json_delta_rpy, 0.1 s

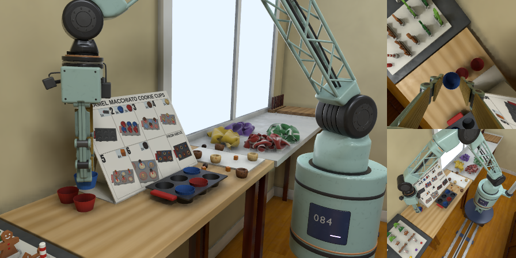R 695 -483 128, 2 -1 -100, -73 -69 -1, 53. Base. Camera 1216 133 397, -84 -50 -21, -52 85 2

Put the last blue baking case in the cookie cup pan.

{"arm": {"position": {"x": -25.2, "y": 10.8, "z": -0.1}, "grip": 0.28}}
